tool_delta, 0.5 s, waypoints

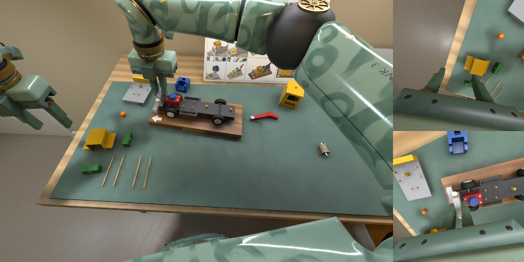R -108 329 375, 0 100 0, 98 0 -18, 13. L -356 311 241, 0 100 0, 100 0 7, 62. Base. Head -10 55. Camera 436, 0 82 57, 100 0 0

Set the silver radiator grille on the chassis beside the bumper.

R500500502500501500514 L500500500 B500500500
